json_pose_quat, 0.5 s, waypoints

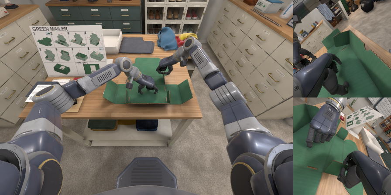R 653 -110 42, 1 1 -100, 25 97 2, 0, tips 19 41 101, 19 59 103, 7 43 69, -10 40 63, -21 39 57. L 520 -7 12, 1 -2 -100, -5 100 -2, 41, tips 14 -10 118, 15 -89 121, 7 -44 74, -10 -40 66, -21 -39 60. Base. Head 0 54. Camera 104 2 542, 59 0 -81, 0 -100 0
{"right": {"position": [0.653, -0.110, 0.042], "rotation": [0.003, 0.125, 0.992, 0.008], "gripper": 0.000, "thumb": [0.019, 0.041, 0.101], "index": [0.019, 0.059, 0.103], "middle": [0.007, 0.043, 0.069], "ring": [-0.010, 0.040, 0.063], "little": [-0.021, 0.039, 0.057]}, "left": {"position": [0.520, -0.007, 0.012], "rotation": [0.002, -0.025, 1.000, -0.008], "gripper": 0.041, "thumb": [0.014, -0.010, 0.118], "index": [0.015, -0.089, 0.121], "middle": [0.007, -0.044, 0.074], "ring": [-0.010, -0.040, 0.066], "little": [-0.021, -0.039, 0.060]}, "base": [0.000, 0.000, 0.000], "head": [0.001, 0.944]}

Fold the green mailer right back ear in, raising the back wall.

{"right": {"position": [0.654, -0.120, 0.043], "rotation": [0.002, 0.115, 0.993, 0.001], "gripper": 0.007, "thumb": [0.017, 0.031, 0.107], "index": [0.018, 0.060, 0.109], "middle": [0.006, 0.043, 0.075], "ring": [-0.010, 0.040, 0.066], "little": [-0.021, 0.039, 0.059]}, "left": {"position": [0.519, -0.006, 0.000], "rotation": [-0.001, -0.025, 1.000, 0.000], "gripper": 0.044, "thumb": [0.015, -0.009, 0.118], "index": [0.015, -0.091, 0.122], "little": [-0.021, -0.040, 0.060]}, "head": [-0.001, 0.943]}
